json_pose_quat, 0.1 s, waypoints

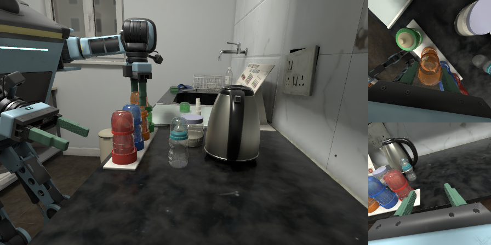R 504 -208 106, 92 18 -35, 19 -98 0, 72. L 519 75 141, 1 0 -100, 75 -67 1, 56. Base. Camera 856 -582 276, -25 93 -27, 96 27 3
{"right": {"position": [0.504, -0.208, 0.106], "rotation": [0.054, -0.817, -0.078, -0.568], "gripper": 0.072}, "left": {"position": [0.519, 0.075, 0.141], "rotation": [0.004, 0.913, 0.409, 0.003], "gripper": 0.056}, "base": [0.000, 0.000, 0.000]}

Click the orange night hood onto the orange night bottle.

{"right": {"position": [0.505, -0.207, 0.106], "rotation": [0.056, -0.817, -0.081, -0.569]}, "left": {"position": [0.519, 0.075, 0.116], "rotation": [0.007, 0.912, 0.410, 0.007], "gripper": 0.045}}
